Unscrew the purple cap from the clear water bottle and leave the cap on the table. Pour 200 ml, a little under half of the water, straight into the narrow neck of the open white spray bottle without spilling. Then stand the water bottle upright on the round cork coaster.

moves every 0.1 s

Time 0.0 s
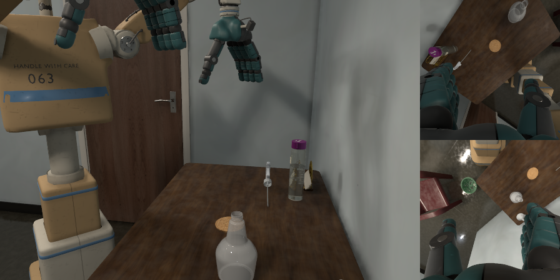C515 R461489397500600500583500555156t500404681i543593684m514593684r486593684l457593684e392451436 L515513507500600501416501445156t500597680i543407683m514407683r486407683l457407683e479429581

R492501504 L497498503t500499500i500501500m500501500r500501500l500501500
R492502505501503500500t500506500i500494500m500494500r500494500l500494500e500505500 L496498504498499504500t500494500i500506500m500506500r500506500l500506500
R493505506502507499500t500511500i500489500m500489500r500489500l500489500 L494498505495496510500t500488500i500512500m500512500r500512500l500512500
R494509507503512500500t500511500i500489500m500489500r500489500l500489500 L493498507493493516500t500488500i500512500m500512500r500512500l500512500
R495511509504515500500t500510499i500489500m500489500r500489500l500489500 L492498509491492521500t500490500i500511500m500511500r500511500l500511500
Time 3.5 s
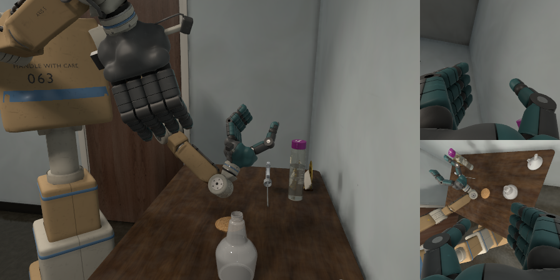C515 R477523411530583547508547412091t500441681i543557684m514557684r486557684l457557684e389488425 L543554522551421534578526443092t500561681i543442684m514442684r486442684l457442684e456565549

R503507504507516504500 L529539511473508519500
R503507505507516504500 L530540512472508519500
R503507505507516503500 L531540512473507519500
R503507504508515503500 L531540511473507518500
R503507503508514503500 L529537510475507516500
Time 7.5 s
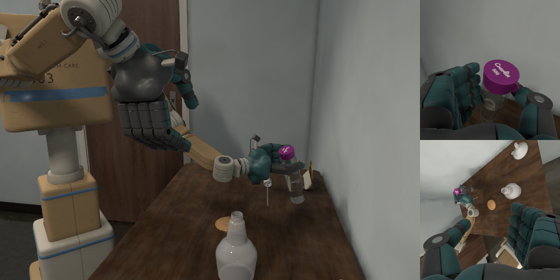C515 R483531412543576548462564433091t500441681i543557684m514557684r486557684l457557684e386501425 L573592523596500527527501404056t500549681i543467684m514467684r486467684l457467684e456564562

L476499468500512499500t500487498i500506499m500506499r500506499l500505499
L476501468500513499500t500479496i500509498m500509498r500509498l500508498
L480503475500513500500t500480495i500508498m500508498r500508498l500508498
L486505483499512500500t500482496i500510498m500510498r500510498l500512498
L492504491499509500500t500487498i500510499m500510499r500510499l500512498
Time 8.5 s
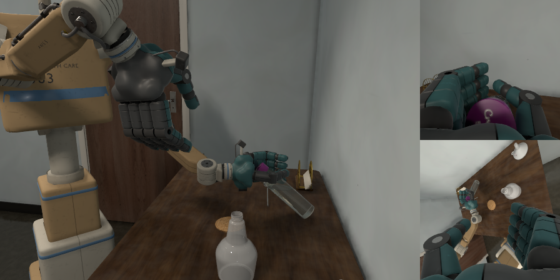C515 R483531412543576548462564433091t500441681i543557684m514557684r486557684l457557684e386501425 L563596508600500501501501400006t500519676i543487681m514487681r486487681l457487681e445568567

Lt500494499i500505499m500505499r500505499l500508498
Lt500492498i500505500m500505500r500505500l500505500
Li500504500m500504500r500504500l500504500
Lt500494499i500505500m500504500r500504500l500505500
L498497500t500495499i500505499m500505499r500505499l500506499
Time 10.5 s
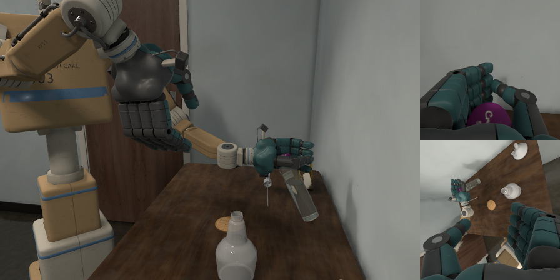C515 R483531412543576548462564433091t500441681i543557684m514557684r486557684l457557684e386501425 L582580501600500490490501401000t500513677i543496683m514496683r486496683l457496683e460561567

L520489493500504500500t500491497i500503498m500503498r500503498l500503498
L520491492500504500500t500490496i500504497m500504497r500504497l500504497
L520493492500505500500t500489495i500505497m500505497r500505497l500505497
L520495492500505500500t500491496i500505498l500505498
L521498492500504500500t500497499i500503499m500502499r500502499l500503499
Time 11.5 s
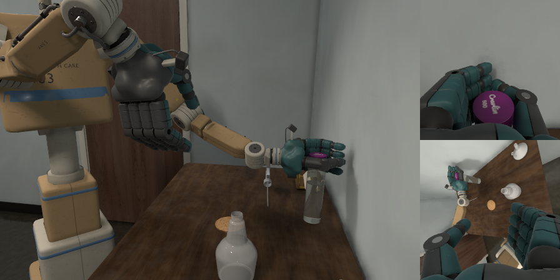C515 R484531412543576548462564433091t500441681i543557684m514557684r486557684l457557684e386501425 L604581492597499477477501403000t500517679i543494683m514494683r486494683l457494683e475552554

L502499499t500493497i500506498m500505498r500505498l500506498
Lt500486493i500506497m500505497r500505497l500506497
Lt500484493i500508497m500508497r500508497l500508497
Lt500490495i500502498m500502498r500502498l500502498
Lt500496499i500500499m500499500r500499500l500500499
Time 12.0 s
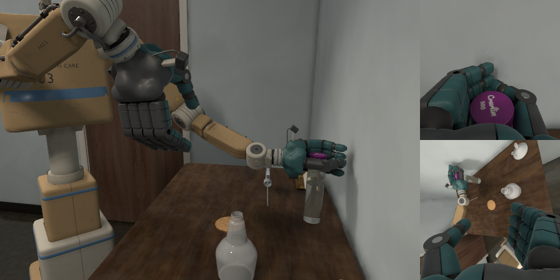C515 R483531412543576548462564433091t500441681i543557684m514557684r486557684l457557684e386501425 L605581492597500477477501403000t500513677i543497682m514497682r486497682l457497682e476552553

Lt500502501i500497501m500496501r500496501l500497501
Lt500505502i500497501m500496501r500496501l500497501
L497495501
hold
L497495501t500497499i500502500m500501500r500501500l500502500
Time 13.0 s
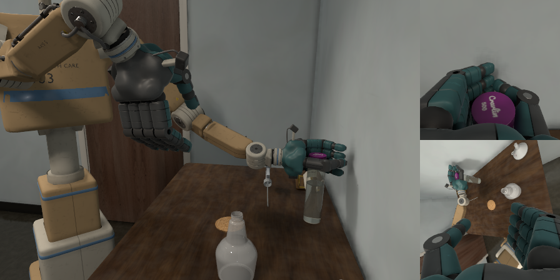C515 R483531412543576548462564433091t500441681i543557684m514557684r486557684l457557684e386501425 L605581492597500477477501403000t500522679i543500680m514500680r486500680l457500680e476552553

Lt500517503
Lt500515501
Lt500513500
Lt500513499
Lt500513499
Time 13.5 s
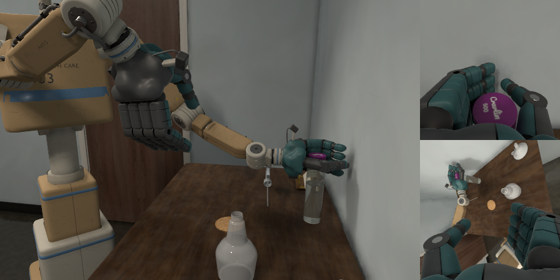C515 R483531412543576548462564433091t500441681i543557684m514557684r486557684l457557684e386501425 L605581492597500477477501403012t500539681i543501680m514501680r486501680l457501680e476552553

Lt500513499
Lt500509499
hold
hold
hold
R496500502 L497497501
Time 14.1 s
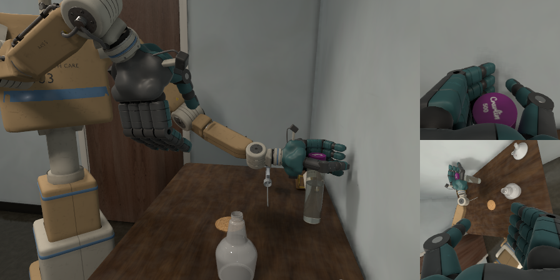C515 R483531412543576548462564433091t500441681i543557684m514557684r486557684l457557684e386501425 L605581492597500477477501403024t500551680i543501680m514501680r486501680l457501680e476552553

R496505502e503496500 L497503501e503505493
R496513502e504505500 L497511500e503513493
R497521502e504511500 L498519500e503519491
R497524502e503514501 L498522500e503520490
R497523502e503514500 L497522501e503520490
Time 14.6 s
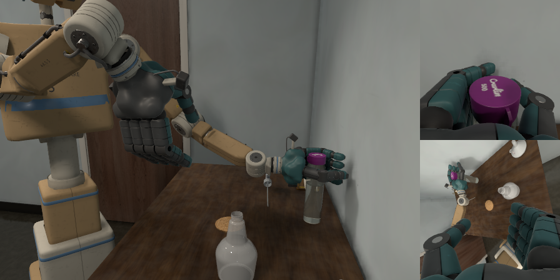C515 R483539412543576548462564433091t500441681i543557684m514557684r486557684l457557684e386510425 L605588492597500477477500403025t500551680i543501680m514501680r486501680l457501680e476560552

R496520502e503513500 L497519501e503519492
R496519502e504512500 L497517501e503518493
R496517502e504511500 L498514501e503518494
R497511502e504507499 L498509501e504517498
hold
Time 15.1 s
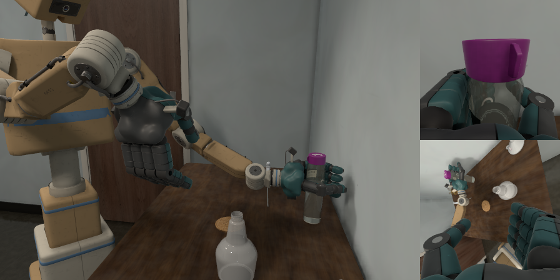C515 R483551412543576548462564433091t500441681i543557684m514557684r486557684l457557684e386522425 L605601492597500477477501403025t500551680i543501680m514501680r486501680l457501680e476571553

hold
hold
hold
hold
L499504499
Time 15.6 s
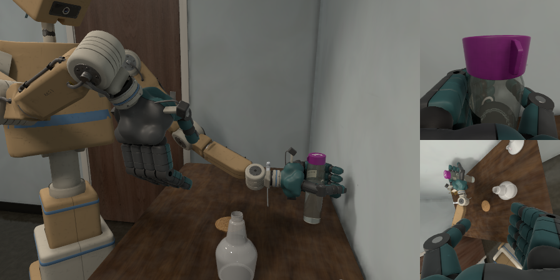C515 R483551412543576548462564433091t500441681i543557684m514557684r486557684l457557684e386522425 L604601492597500477477501403025t500551680i543501680m514501680r486501680l457501680e476572553

L500512499
L501517500
L501518500
L500515500
L498510500500500501500
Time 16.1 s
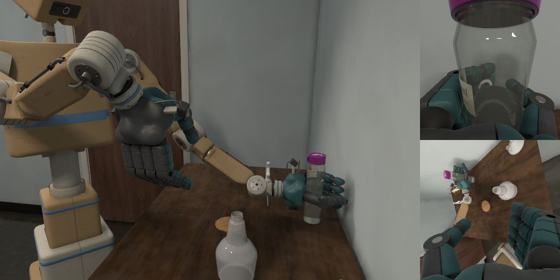C515 R483551412543576548462564433091t500441681i543557684m514557684r486557684l457557684e386522425 L606610491597499477477501403025t500551680i543501680m514501680r486501680l457501680e478570542

L497503501t500500501
hold
hold
hold
hold
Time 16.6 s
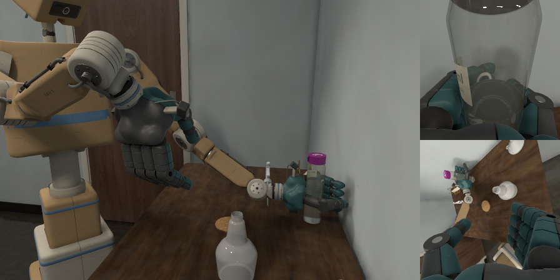C515 R483551412543576548462564433091t500441681i543557684m514557684r486557684l457557684e386522425 L607613491597500477477500403025t500552681i543501680m514501680r486501680l457501680e479569540

Lt500499500i500504497m500504497r500504497l500504497
Lt500499499i500511494m500511494r500511494l500511494
Lt500499498i500511493m500511493r500511493l500511493
Li500511493m500511493r500511493l500511493
Lt500500498i500508494m500508494r500508494l500508494
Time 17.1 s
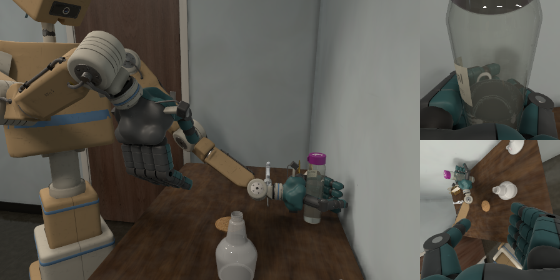C515 R483551412543576548462564433091t500441681i543557684m514557684r486557684l457557684e386522425 L607613491597500477477500403013t500550680i543512673m514512673r486512673l457512673e479569540

Lt500501499i500506495m500506495r500506495l500506495
Lt500502500i500506494m500506494r500506494l500506494
Lt500503502i500507494m500507494r500507494l500507494
Lt500503503i500507494m500507494r500507494l500507494
Lt500502503i500505494m500505494r500505494l500505494
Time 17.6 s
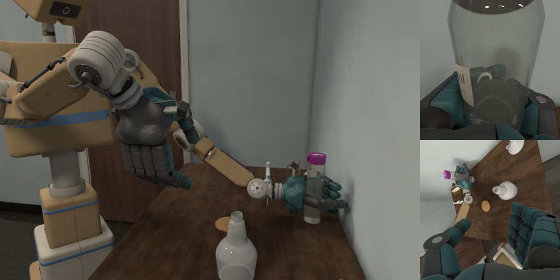C515 R483551412543576548462564433091t500441681i543557684m514557684r486557684l457557684e386522425 L607613491597500477477500403005t500553680i543522665m514522665r486522665l457522665e479569540

Lt500501503
Lt500498502i500501498m500501498r500501498l500501498
Lt500495500i500499500m500499500r500499500l500499500
Lt500492498i500499501m500499501r500499501l500499501
hold
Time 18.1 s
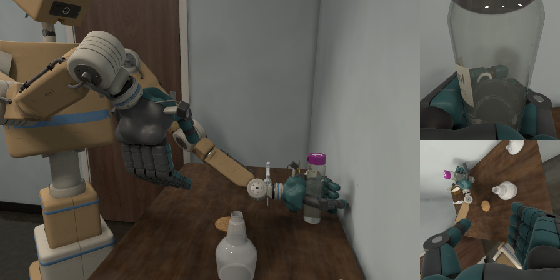C515 R483551412543576548462564433091t500441681i543557684m514557684r486557684l457557684e386522425 L607613491597500477477500403002t500551682i543524661m514524661r486524661l457524661e479569540

hold
L495494501
hold
hold
hold
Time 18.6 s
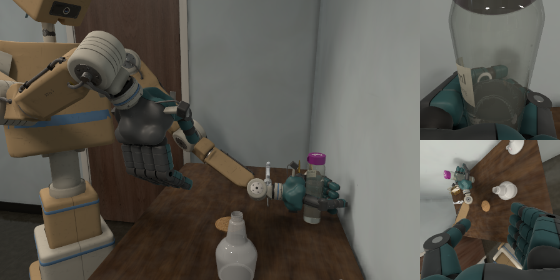C515 R483551412543576548462564433091t500441681i543557684m514557684r486557684l457557684e386522425 L606613491597500477477500403000t500547681i543523662m514523662r486523662l457523662e478570541

L496493500
L496491500
L493487502
L490484503i500501499m500501499r500501499l500501499
L489486503i500502498m500502498r500502498l500502498
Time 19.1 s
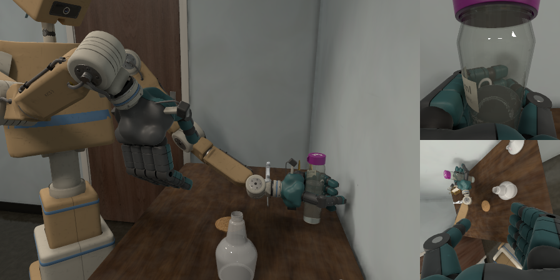C515 R483551412543576548462564433091t500441681i543557684m514557684r486557684l457557684e386522425 L605610492597500477477500403000t500547680i543523662m514523662r486523662l457523662e476572547

L490489502i500502497m500502497r500502497l500502497
Li500502497m500502497r500502497l500502497
Li500502497m500502497r500502497l500502497
hold
Li500502497m500502497r500502497l500502497
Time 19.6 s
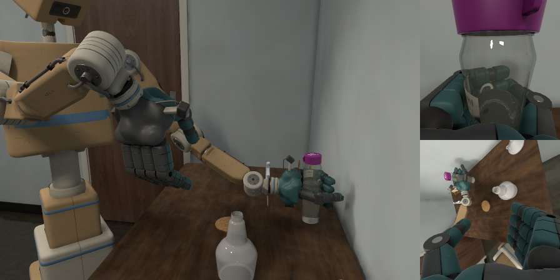C515 R483551412543576548462564433091t500441681i543557684m514557684r486557684l457557684e386522425 L603608492597500477477500403000t500547680i543526658m514526658r486526658l457526658e475573550

Li500502497m500502497r500502497l500502497
Li500502497m500502497r500502497l500502497
hold
L497497502t500499500
hold
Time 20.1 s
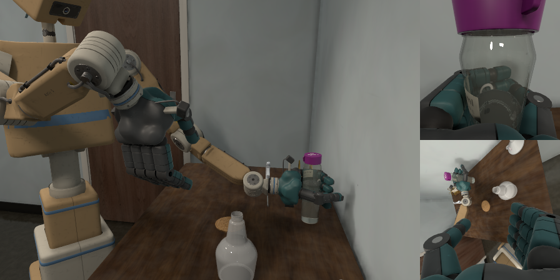C515 R483551412543576548462564433091t500441681i543557684m514557684r486557684l457557684e386522425 L603608492597500477477500403000t500547680i543527655m514527655r486527655l457527655e475573550

hold
hold
L497502501
L497507501
L496508500
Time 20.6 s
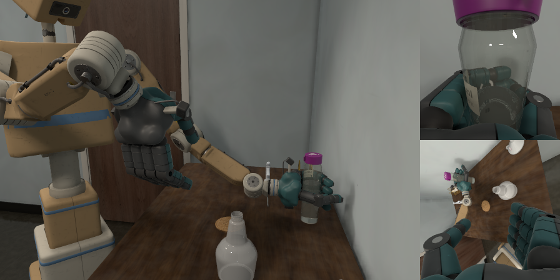C515 R483551412543576548462564433091t500441681i543557684m514557684r486557684l457557684e386522425 L603610492597500477477500403000t500546680i543527655m514527655r486527655l457527655e475573548

L496504500
L496501501
hold
hold
hold
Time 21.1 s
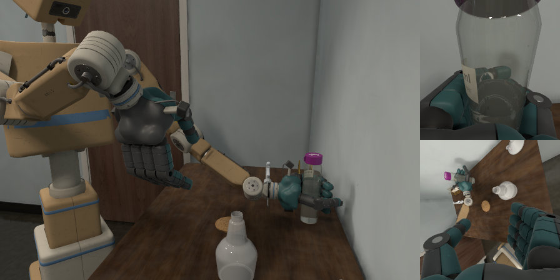C515 R483551412543576548462564433091t500441681i543557684m514557684r486557684l457557684e386522425 L603612492597500477477500403000t500546680i543527655m514527655r486527655l457527655e475573546

L497496501i500498499m500498499r500498499l500498499
hold
hold
Li500499499m500499499r500499499l500499499
Li500499499m500499499r500499499l500499499
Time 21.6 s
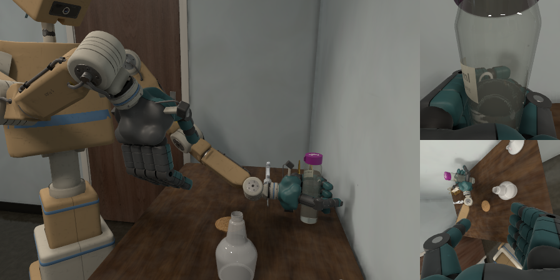C515 R483551412543576548462564433091t500441681i543557684m514557684r486557684l457557684e386522425 L603613492597500477477500403000t500546681i543526654m514526654r486526654l457526654e475573546

hold
Li500499499m500499499r500499499l500499499
Li500499499m500499499r500499499l500499499
Li500498499m500498499r500498499l500498499
hold
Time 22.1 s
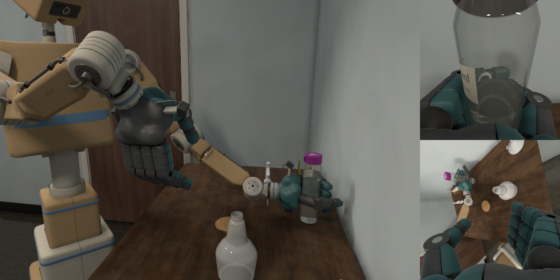C515 R483551412543576548462564433091t500441681i543557684m514557684r486557684l457557684e386522425 L603613492597500477477500403000t500546681i543524653m514524653r486524653l457524653e475573546

hold
hold
Li500499499m500499499r500499499l500499499
L497495500
Li500498499m500498499r500498499l500498499
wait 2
Li500499499m500499499r500499499l500499499
Li500499499m500499499r500499499l500499499
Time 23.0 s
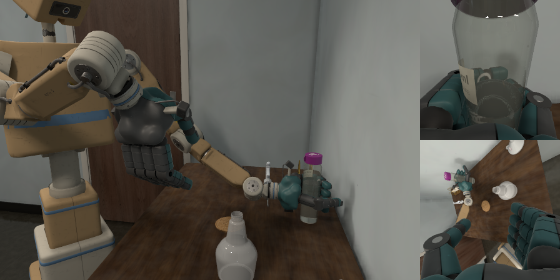C515 R483551412543576548462564433091t500441681i543557684m514557684r486557684l457557684e386522425 L603612492597500477477500403000t500546681i543521651m514521651r486521651l457521651e475573546

L497493501i500499499m500499499r500499499l500499499
L497490501i500499499m500499499r500499499l500499499
L495484502i500499499m500499499r500499499l500499499
L493479502i500498499m500498499r500498499l500498499
L491480502
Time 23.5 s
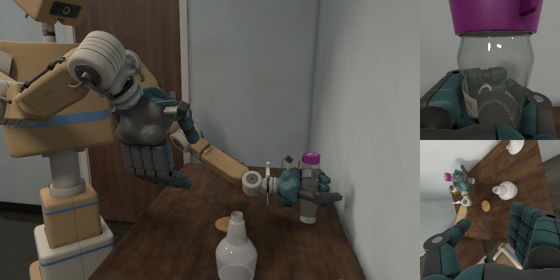C515 R483551412543576548462564433091t500441681i543557684m514557684r486557684l457557684e386522425 L602607492597500477477500403002t500546681i543519650m514519650r486519650l457519650e474574551

L491485502
L493491502i500499499m500499499r500499499l500499499
Li500499499m500499499r500499499l500499499
hold
Li500499499m500499499r500499499l500499499
